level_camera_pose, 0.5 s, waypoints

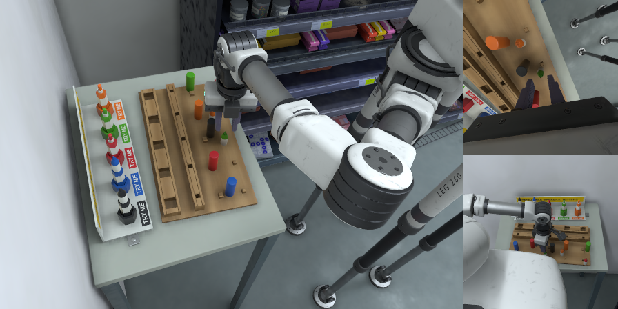R 61 695 560, 0 100 -1, 100 0 7, 28. Base. Camera 776, 9 82 56, 99 -11 0
R515674390500600499600500507028 B500500500

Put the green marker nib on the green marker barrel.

R515684390500600499600500508028
